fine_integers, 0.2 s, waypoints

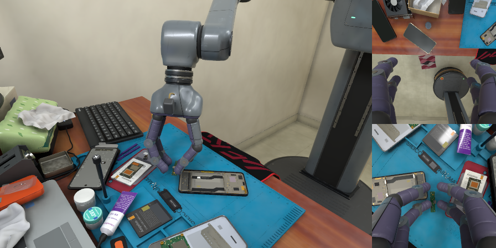R 852 -89 34, 23 21 -95, 67 -75 0, 12, tips 22 -16 176, 22 16 176, -22 16 176, -22 -15 176. L 691 297 246, 0 0 -100, 0 -100 0, 151, tips 22 88 176, 22 -88 176, -22 -88 176, -22 88 176. Camera 1118 261 382, -57 -66 -49, -77 64 3
85171,-8943,3436,-27999,-10696,-4403,1231,2211,-1582,17622,2211,1569,17585,-2211,1569,17551,-2211,-1527,17558,69101,29723,24551,31412,2,-6,15130,2211,8758,17590,2211,-8758,17590,-2211,-8759,17590,-2211,8765,17587

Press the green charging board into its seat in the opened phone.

85194,-8924,3313,-27998,-10691,-4409,1286,2211,-1592,17616,2211,1629,17623,-2211,1606,17565,-2211,-1565,17571,69082,29714,24572,31413,1,-3,15130,2211,8758,17590,2211,-8758,17590,-2211,-8759,17590,-2211,8765,17587
